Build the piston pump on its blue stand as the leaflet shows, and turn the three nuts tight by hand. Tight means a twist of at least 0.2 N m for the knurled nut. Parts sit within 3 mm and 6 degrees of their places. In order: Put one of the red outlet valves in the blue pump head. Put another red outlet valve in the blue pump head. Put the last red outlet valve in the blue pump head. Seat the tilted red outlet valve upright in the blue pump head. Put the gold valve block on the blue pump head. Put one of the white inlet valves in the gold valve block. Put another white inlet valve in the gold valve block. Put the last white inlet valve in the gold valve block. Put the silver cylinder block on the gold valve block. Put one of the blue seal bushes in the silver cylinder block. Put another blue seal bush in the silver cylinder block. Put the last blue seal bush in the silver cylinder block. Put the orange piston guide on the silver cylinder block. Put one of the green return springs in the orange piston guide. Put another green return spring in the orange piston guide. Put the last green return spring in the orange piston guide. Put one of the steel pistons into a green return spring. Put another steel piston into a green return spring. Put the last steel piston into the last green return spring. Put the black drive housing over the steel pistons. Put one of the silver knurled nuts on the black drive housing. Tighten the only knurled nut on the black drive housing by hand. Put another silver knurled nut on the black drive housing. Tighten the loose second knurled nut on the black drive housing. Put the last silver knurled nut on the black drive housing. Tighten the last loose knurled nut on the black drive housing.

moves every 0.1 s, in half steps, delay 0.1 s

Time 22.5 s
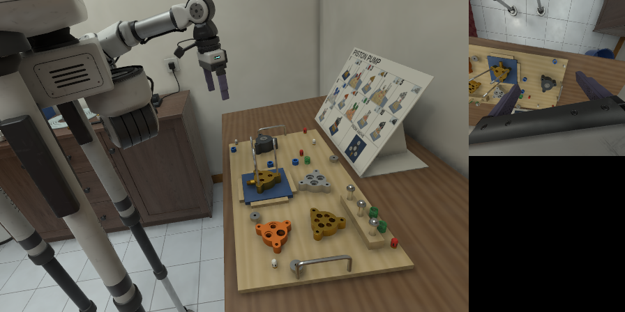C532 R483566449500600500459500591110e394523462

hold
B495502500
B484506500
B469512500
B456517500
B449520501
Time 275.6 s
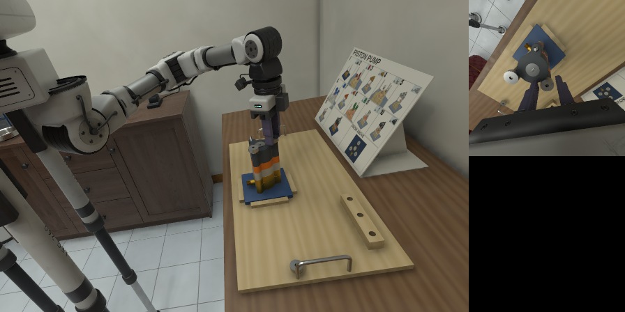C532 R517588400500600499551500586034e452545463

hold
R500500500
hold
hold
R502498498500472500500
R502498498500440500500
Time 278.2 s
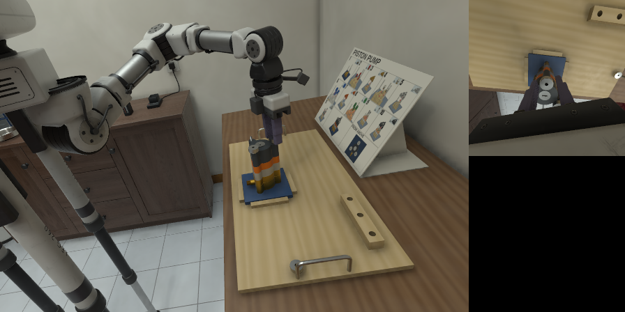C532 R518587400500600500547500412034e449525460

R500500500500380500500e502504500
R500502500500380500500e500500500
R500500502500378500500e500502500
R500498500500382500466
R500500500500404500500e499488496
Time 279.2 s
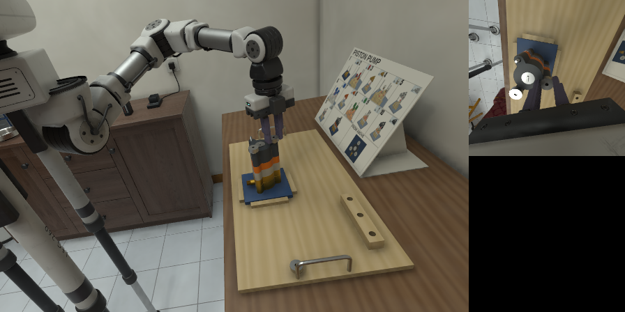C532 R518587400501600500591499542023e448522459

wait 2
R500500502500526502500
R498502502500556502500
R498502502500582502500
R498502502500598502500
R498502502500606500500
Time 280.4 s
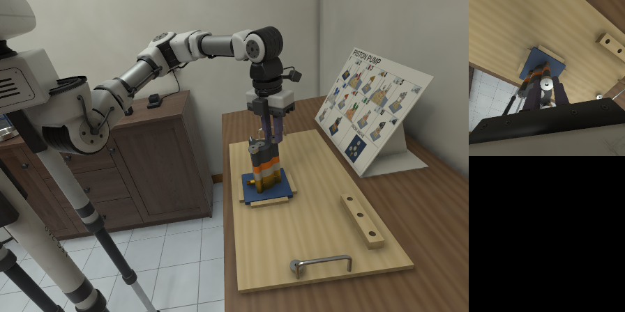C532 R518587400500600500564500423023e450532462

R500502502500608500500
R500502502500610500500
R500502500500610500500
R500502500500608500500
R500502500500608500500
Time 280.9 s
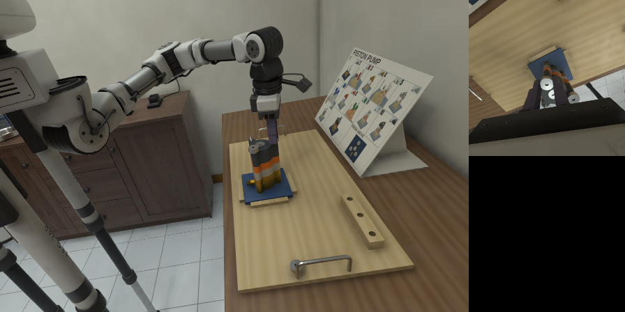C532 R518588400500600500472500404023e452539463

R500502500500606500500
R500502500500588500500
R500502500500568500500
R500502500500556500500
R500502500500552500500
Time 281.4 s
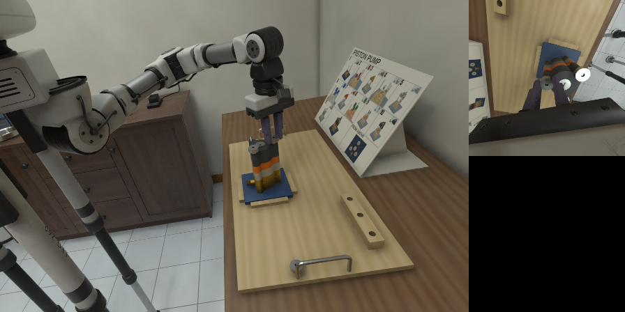C532 R518588400500600500410500456023e453542463

R498502500500540500500
R498502500500528500500
R498502500500520500500
R498502500500518500500
R498502500500520500500
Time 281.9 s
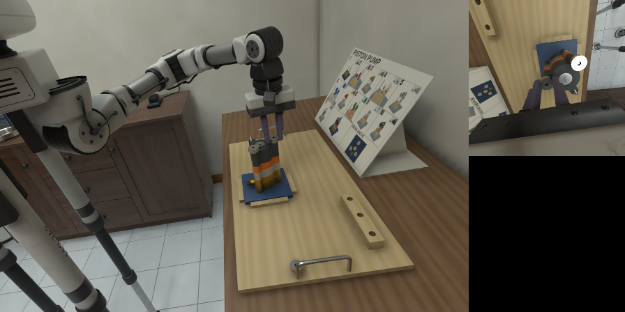C532 R518588400500600500401500486023e453544463

R500500500500494500500
hold
hold
hold
hold
R500500500500522500500
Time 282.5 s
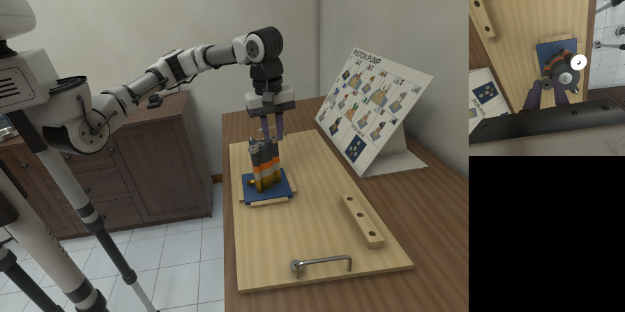C532 R518588400500600500401500487023e453544463

R500502500500544500500
R498502500500558500500e500502500
R498502500500558500500e496480499
R498502500500546500500
R500500500500484500500e502510500
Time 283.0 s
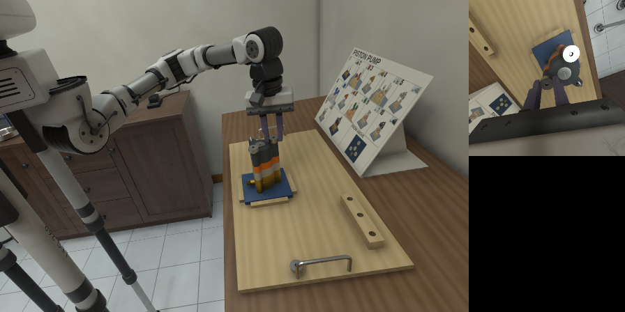C532 R518588400501600500402500521024e452543463

hold
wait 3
R500500500500500500511
hold
hold
hold
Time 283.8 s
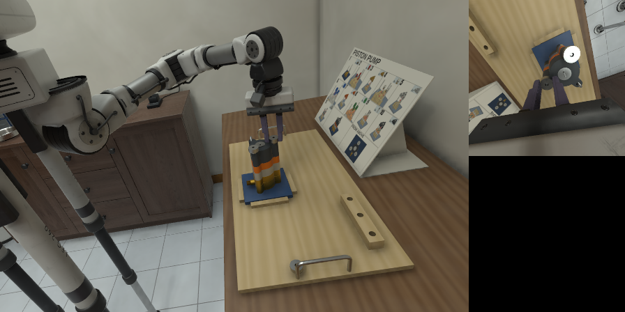C532 R518588400500600500401500514023e453544463

hold
hold
R500490500
R500466498500498500500e497462496
R498454482500492500500e502436486
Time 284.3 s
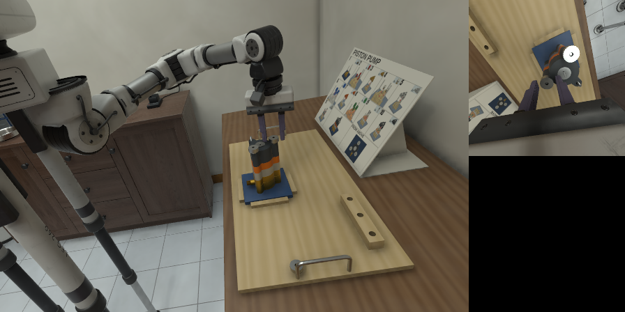C532 R518586400500600500401500514034e453544463

R497466447500486500500
R495496415500480500506
R495536397500474500500
R494564392500470500500
R493576394500470500500
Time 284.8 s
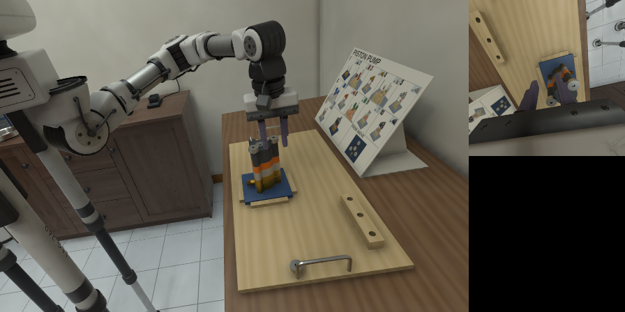C532 R517585382500600500400500497034e460534456

R493576394498468500500
R493574394498468500500
R493574394498470500500
R493574394500472500500
R495570401500476500500
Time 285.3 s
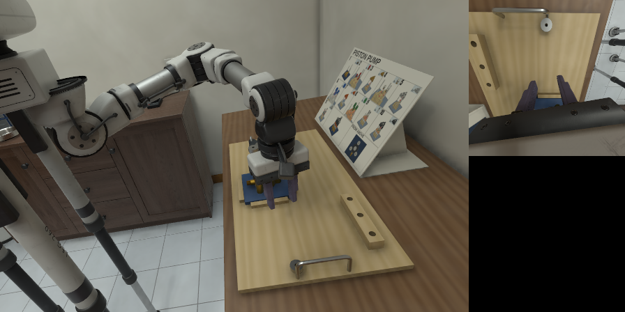C532 R515605354500600500405500470040e477539440

R497560415498482500500
R500548436498488500500
R504534456
R505522474
R504510488
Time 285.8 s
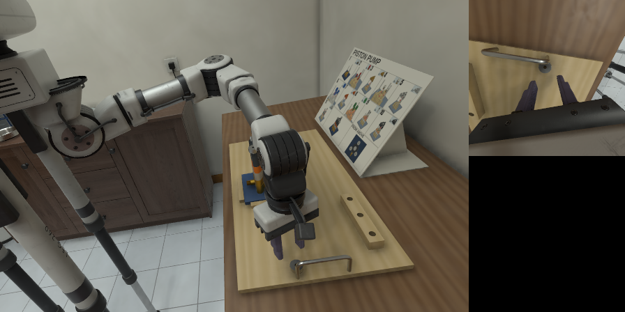C532 R514618337500600500409500459040e487546424

hold
hold
R504510488
R509522479500500498500
R509524477
R508518483500500500475
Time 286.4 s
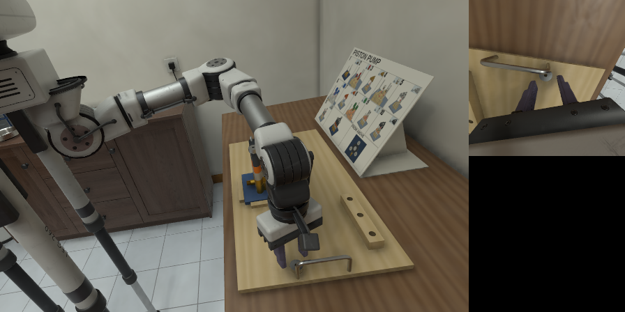C532 R515621334500600500409500459040e489548420

R505510491
hold
hold
hold
hold
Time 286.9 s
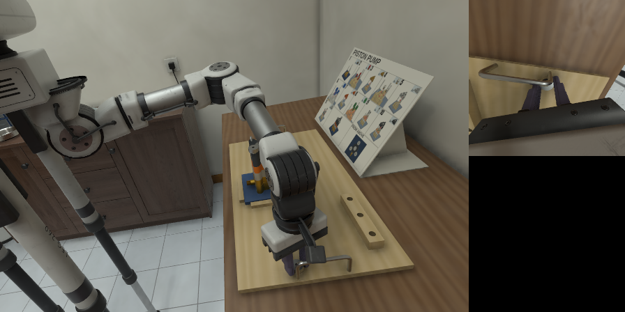C532 R517624331500600500409500459025e490550418

R498496502
R492478513500498500500
R489456525500490500500
R491420525500462500500e487464525
R494394517500432500500
R495392526502414500500
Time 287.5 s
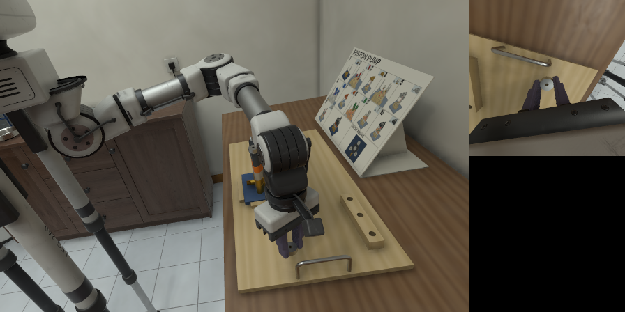C532 R515612335500600500418500443025e488545422

R492408543502408500500
R490432561500406502500
R489452573500406502500
R488466579500406500500
R488470579500406500500
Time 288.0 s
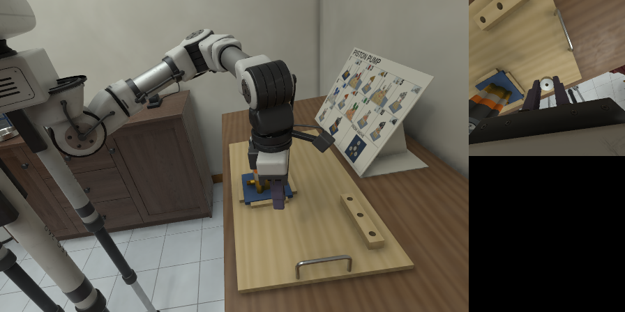C532 R513592350500600500487500401025e480531433

R488472577500406500500
R488474577502406502500e445474549
R488474577502406502500e449500554
R488472577500404500500e445500551
R488472579500404500500e441496549
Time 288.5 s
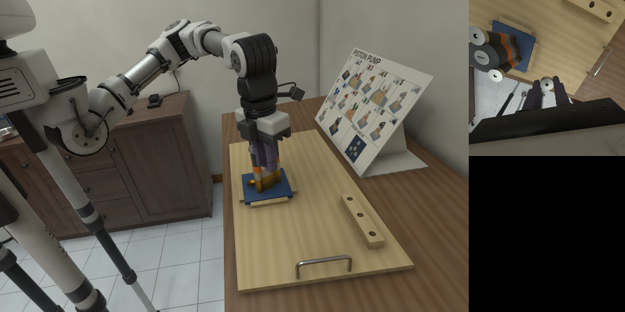C532 R510585370500600500566500425025e465525448

R488470581500406500500e442502547
R487468585500406500500e434494544
R486470591500406502500e424478539
R484472597502410502500e417470534
R486480595502420500500
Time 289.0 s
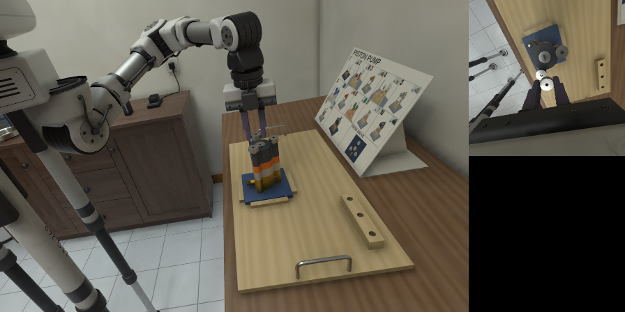C532 R506577393500600499600500501025e448522460

R489508571500440500500
R493534541500460500500
R498538516500480500500
R499526504
R500512500
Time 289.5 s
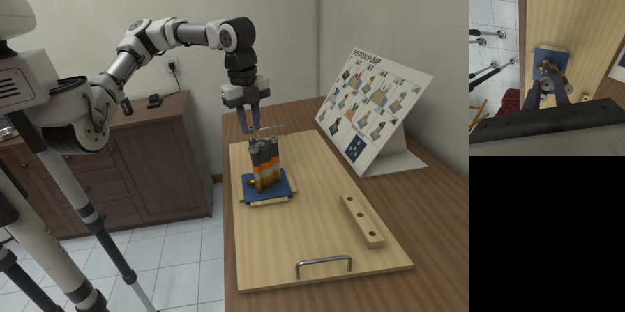C532 R505581406500600500591500540025e435520465

hold
hold
hold
R497504508
R494510515
R494514513
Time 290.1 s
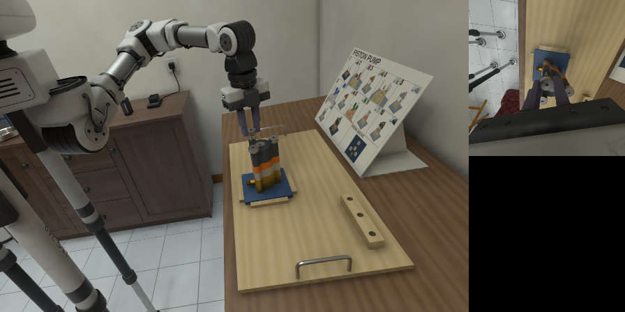C532 R504583407500600500592500540025e435521466

R497516506502500500500
R500516500
R500514498
R500508500
hold
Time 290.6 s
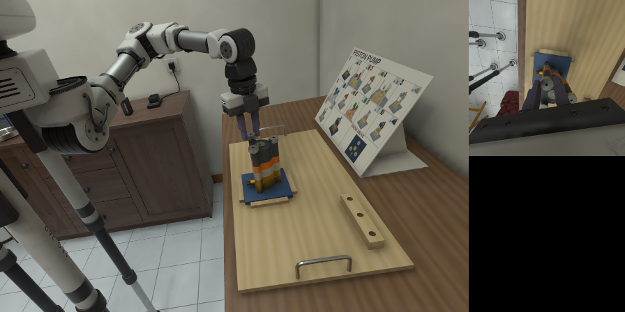C532 R504587408500600501592499540025e434522466

hold
R500500500498528500500
R500500500498560500500
R500500500498590500500e507538511
R500500500500610500500
R500500500500618500500
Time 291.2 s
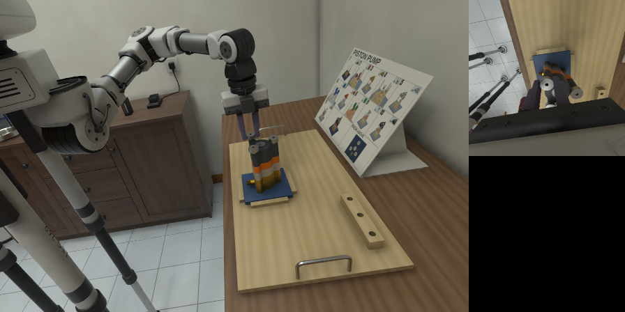C532 R504587408500600500600500504025e434527468

R500500500500620500500
R500500500500620500500
R500500500500620500500e509540505
R500500500500620500500
R502500500500620500500
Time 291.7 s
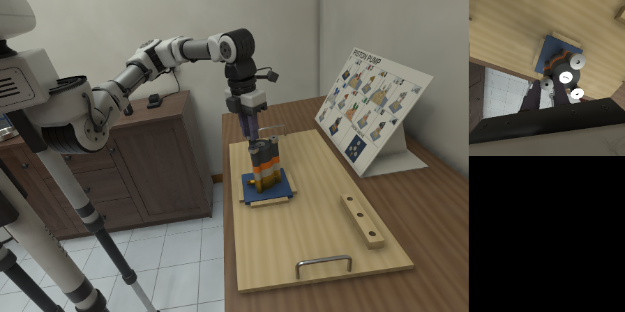C532 R503587408500600500551500414025e436536470

R500500500500620500500
R500500500500620500500
R500500500500620500500e500498500
R500500500500620500500
R500500500500620500500
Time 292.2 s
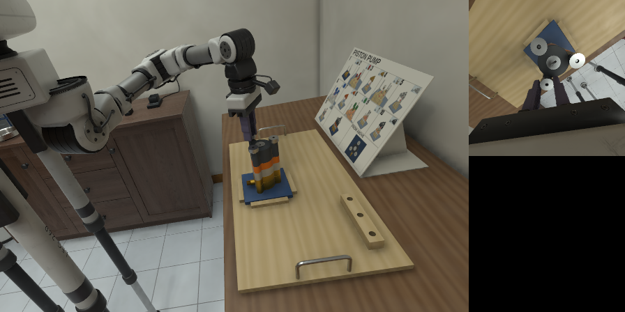C532 R503587408500600500448500414025e438542470

R500500500500620500500e500502500
R500502500500620500500e496486499
R500502500500620500500
R500500500500620500500
R500502500500620500500e498494500
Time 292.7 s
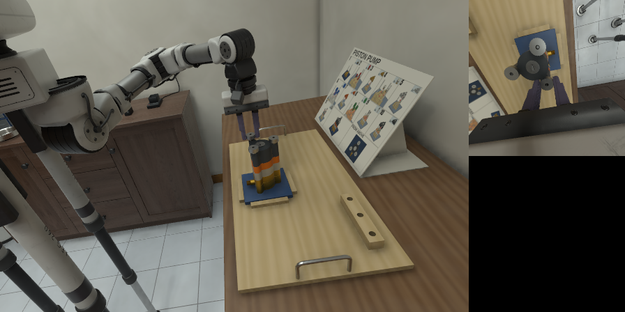C532 R503587408500600500400500505025e438542470

R500502500500620500500e496486499
R500502500500620500500
R500502500500622500500e502508500
R500502500500622500500e498492500
R500502500500620500500
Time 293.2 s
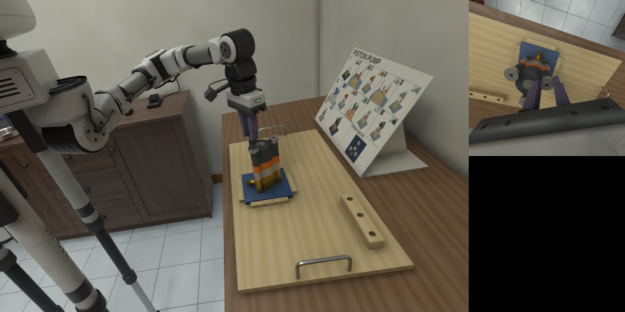C532 R503587408500600500458500591025e438542470

R500502500500616500510
R500502500500596500509
R500502500500572500500
R500500500500540500500
hold
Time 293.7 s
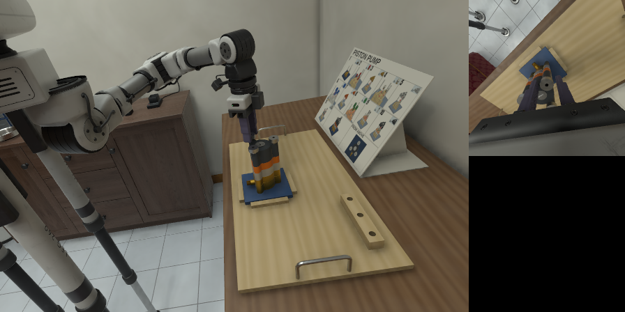C532 R503587408500600500546500589034e439545470

R500500500
hold
hold
hold
R500498500500472500500
R500498500500438500500
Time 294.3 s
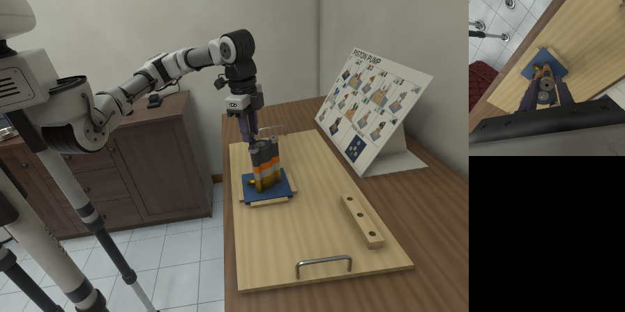C532 R503587408500600500550500587034e439545470

R500498500500408500500
R500498500500390500500
R500500500500382500500
R500500500500380500500
R500500500500380500500
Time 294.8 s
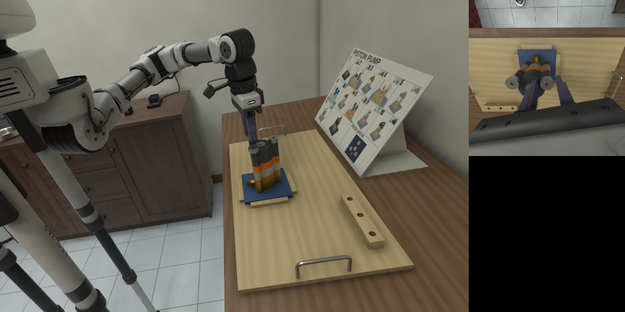C532 R503587408500600500463500593034e437540470

R500500500500380500500
R500500500500378500500
R500500500500378500500
R500498500498380500500
R500500500500380498500
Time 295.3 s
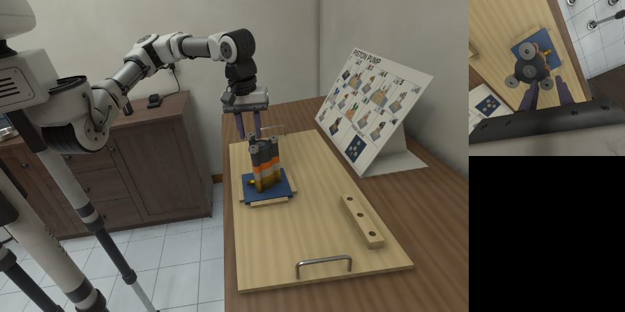C532 R504587408500600501401500511034e436531469

R500500500500380500500
R500500500500380500500e496488498
R500500500500378500500e496494499
R500500500500378500500e498502502
R500498500500380500500e498502502
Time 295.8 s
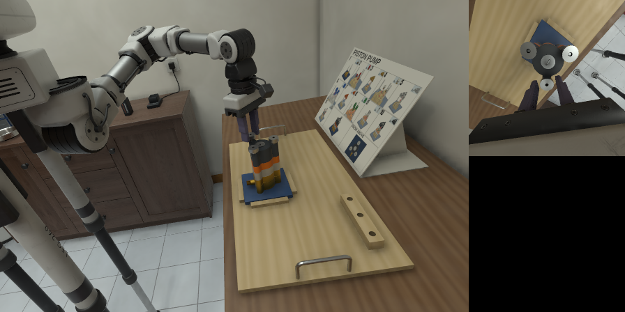C532 R504587408500600500444500417034e434525467

R500500500500380498500
R500500500500380500500e500502502
R500500500500378500500e500500500
R500500500500378500500e502508502
R500500500500380500500e500500500
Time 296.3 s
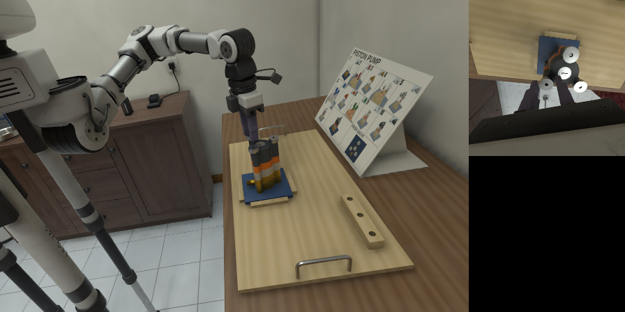C532 R504587408500600500548500412034e434524467

R500500500500380500500e500502502
R500502500500380500500e500504502
R500500500500380500500
R500500500500382500466e495472491
R500500500500402500500
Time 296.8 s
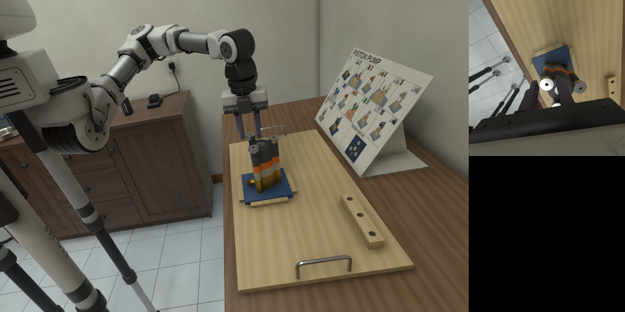C532 R504587408500600500600500500034e434524467

R500500500500430500500
R500500500500462500500
hold
R500500500500498500500
hold
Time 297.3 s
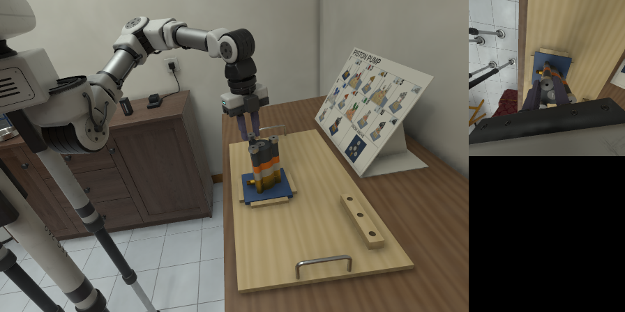C532 R504587408500600500590500543025e433518465

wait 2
R500500500500530500500
R500500500500562500500
R500500500500590500500
R500500500500608500500
R500500500500618500500e506546515
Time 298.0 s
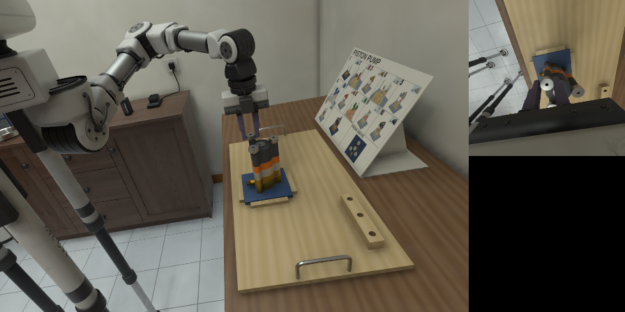C532 R504587408500600500600500496025e433522466

R500500500500620500500
R500500500500620500500
R500500500500620500500
R500500500500620500500
R500500500500622500500
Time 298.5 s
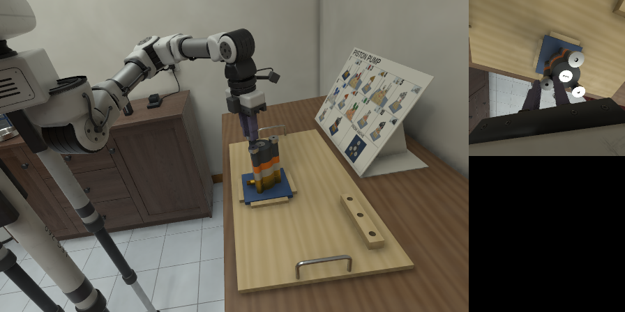C532 R503587408500600500544500410025e436532469

R500500500500622500500
R500500500500620500500e507538505
R500500500500620500500
R500500500500620500500
R500500500500620500500e500500500
